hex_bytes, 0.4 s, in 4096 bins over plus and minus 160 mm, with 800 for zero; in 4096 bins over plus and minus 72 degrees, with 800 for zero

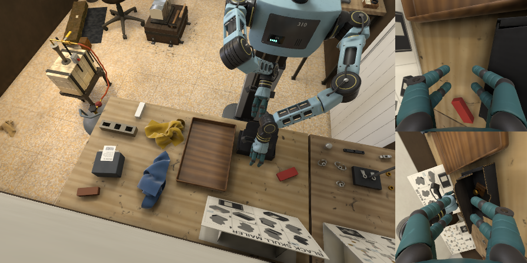R 285 881 543, -22 55 -81, 41 80 43, 34, tips 18 -25 131, 19 25 131, -19 25 131, -19 -25 131. L 272 984 351, -9 91 -40, 20 41 89, 38, tips 18 27 131, 19 -28 131, -19 -27 131, -19 28 131. Base. Camera 1054, -1 89 46, 100 1 0

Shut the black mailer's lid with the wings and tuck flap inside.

7827CE8138337D06EAB24800800800800800800800800800800800800800800800800800800A89800800800800800800800800800800800800800800800
